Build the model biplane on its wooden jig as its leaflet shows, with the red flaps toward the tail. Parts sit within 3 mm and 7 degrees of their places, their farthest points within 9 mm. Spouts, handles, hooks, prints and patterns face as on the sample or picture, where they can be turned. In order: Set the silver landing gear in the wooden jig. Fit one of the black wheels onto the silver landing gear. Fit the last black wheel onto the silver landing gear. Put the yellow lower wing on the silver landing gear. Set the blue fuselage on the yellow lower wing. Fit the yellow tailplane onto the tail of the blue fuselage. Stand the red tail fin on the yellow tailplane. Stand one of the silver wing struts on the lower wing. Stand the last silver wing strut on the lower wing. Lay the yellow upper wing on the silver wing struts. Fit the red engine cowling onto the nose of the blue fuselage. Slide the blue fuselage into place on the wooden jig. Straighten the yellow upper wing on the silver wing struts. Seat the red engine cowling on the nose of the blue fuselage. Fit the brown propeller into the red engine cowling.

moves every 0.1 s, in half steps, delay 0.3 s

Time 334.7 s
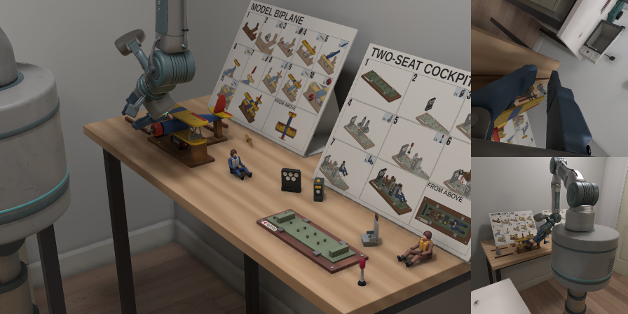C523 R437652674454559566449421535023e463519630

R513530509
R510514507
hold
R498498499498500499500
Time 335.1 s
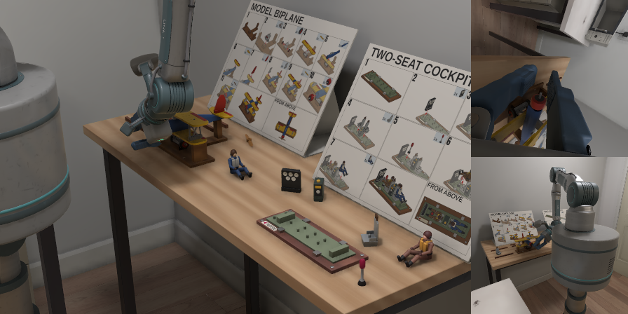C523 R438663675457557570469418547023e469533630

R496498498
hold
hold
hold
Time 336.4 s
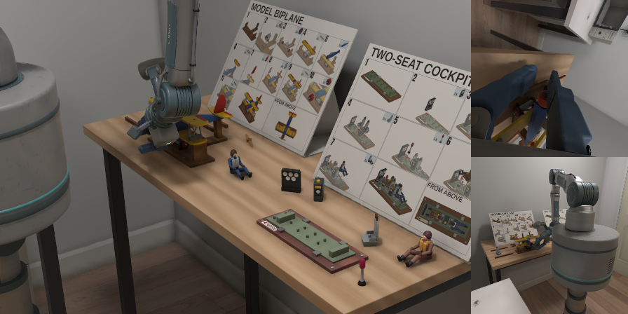C523 R441665677457557570469418548023e469535631

hold
R501498503
hold
hold
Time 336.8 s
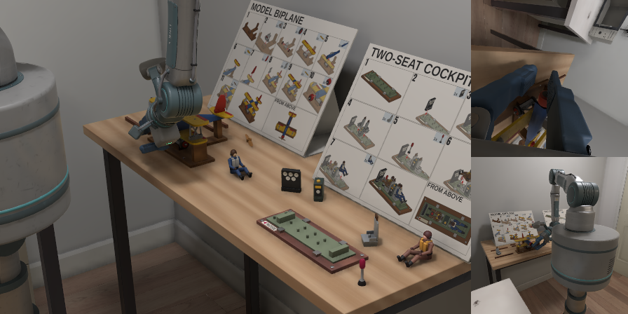C523 R442665677457557570469418548023e469535632

hold
R498498499500500500516
R494498499
R492494503
R488490510
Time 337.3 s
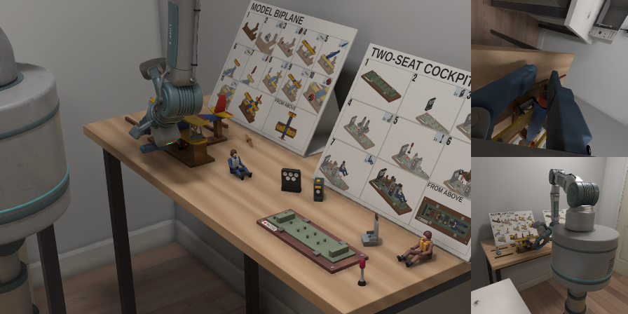C523 R442666678457557570469418548023e469535632

R491486518
R496484525
R503486524
R508490520
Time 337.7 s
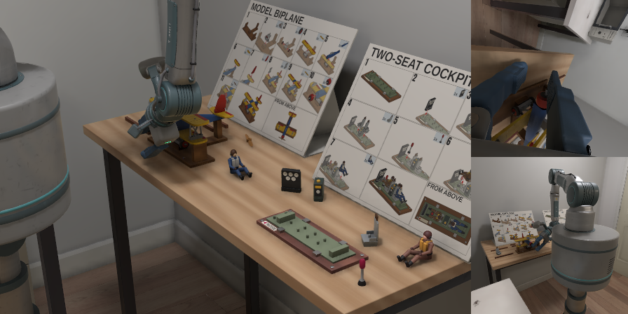C523 R441665679457557570469418548039e469534633

R512494515
R515496515
R513498509
R511500506
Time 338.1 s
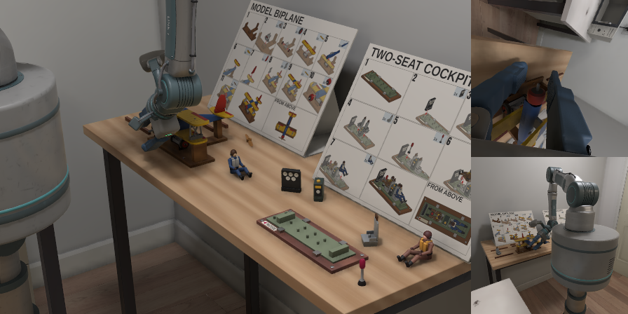C523 R442662683457557570469418548039e467532637

hold
hold
hold
R497498501501500498485
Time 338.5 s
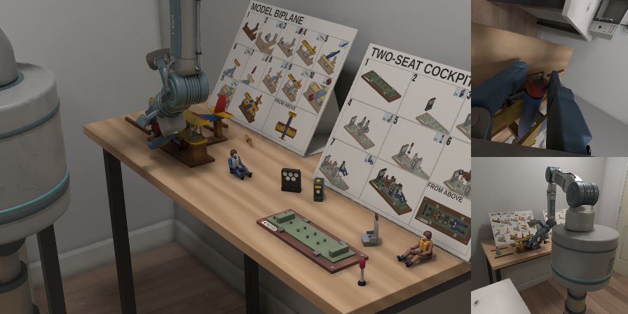C523 R445662686456557570469418548039e467532638

hold
R496498500500500500500
hold
hold
R498496499
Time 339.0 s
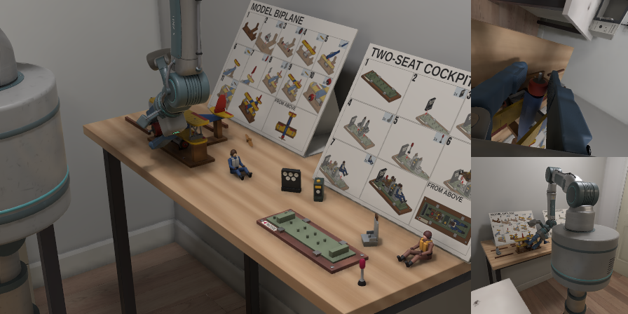C523 R445662686457557570468418547039e467532638

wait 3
R498498499498500504500
R498498499495500504500
R497500501495500506500
R499500502495500504500
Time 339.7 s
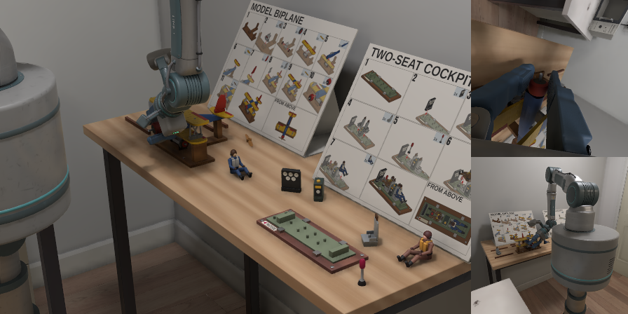C523 R445662686456557570469418548028e467532638

R499500502498500504500
hold
R501500503
R504500502
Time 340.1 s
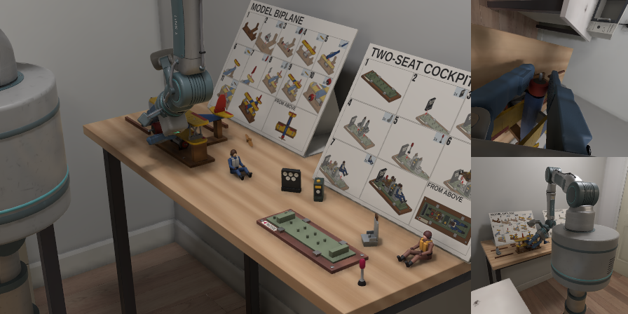C523 R445663686454557568472418550028e466532638

hold
hold
R501500503
hold
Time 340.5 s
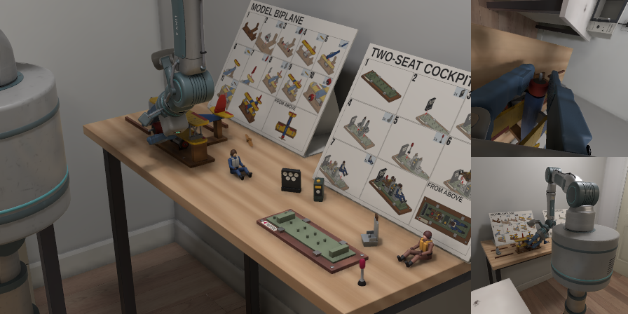C523 R446662686454557568473418550028e466532638

hold
hold
R503500504
R503500504500500500500
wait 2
R503502504500500500500
R504502505
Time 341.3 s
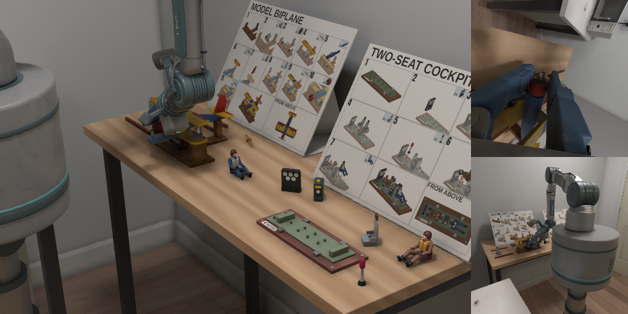C523 R446662686454557568473418551028e466532639

hold
R504502505
hold
hold
R501500503
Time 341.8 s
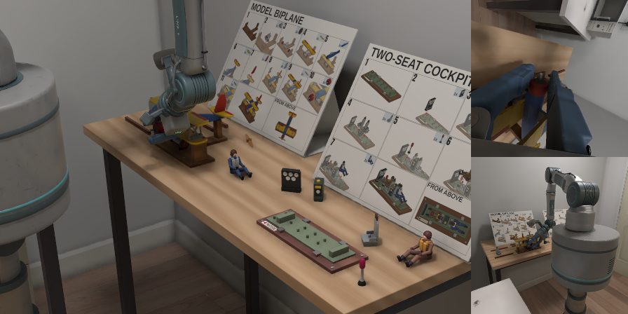C523 R446663686453557568474418551028e466532639

R497500501
hold
R496502498500498500500
hold
R496500498500498500500
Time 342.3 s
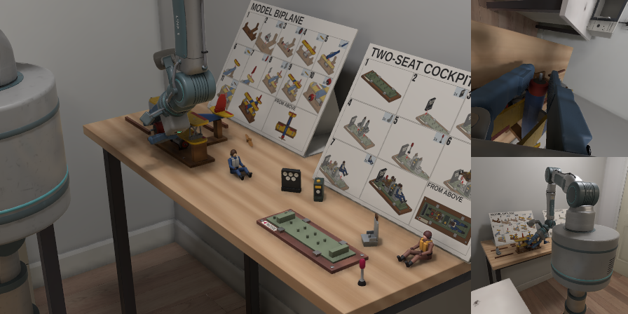C523 R446663687454557568474418551028e466532639

hold
hold
R498498499499498502500
R498498499497498505500
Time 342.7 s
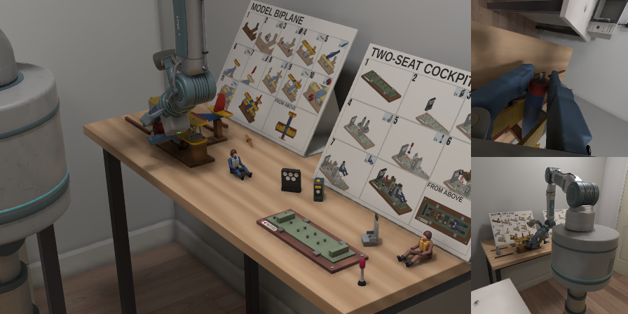C523 R446663686453557567473418550028e467533639

R497498501495500504500
R497500501495500504500
hold
hold
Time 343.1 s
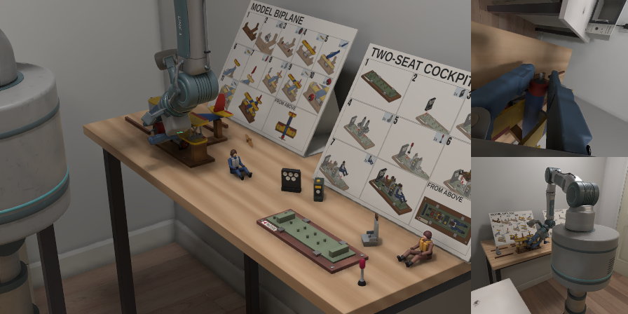C523 R446663686451557566474418551028e467533639

R497498501500502500500
R496496503501504498512
hold
hold
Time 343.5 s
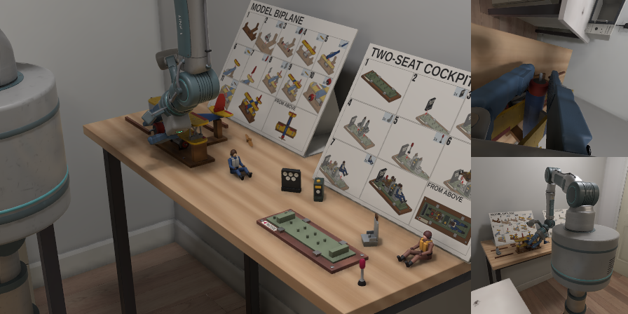C523 R446663686450557565475418552028e466533639

R496498498
hold
hold
hold
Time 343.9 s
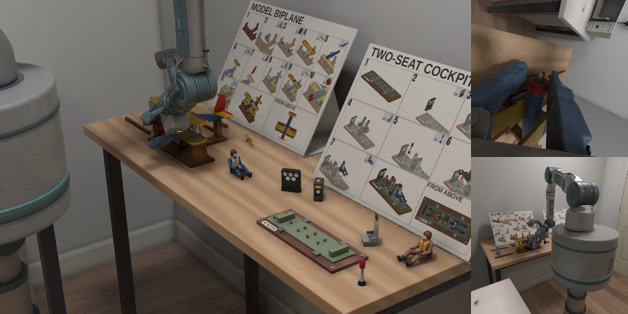C523 R446662686452557567475418552040e466532639

R498494499
R497490496
R498486490
R501482480
R505476473499502502500
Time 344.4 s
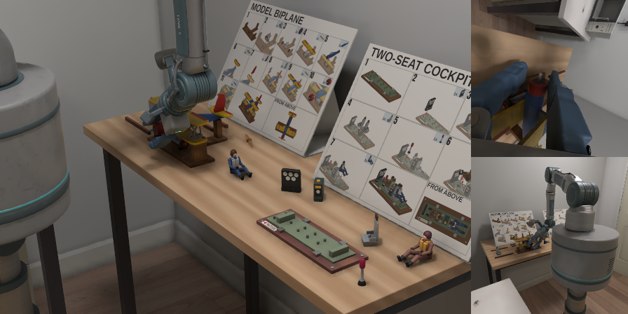C523 R446662686452557566475418552040e466532639

R505472473498504504500
R505468482494512511500
R507464495488522519500
R507460504483532527500
